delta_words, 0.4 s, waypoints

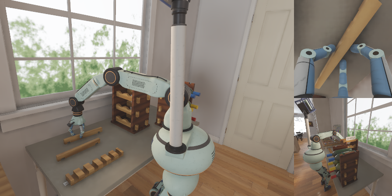R -438 633 1037, 1 100 0, -71 1 70, 39, tips 0 -28 147, 24 14 146, -24 14 146. Base. Camera 663, 2 30 95, 100 -7 0

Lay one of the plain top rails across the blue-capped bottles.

R down 6 tipaway 0 close 25t500511496i487493495m512493495
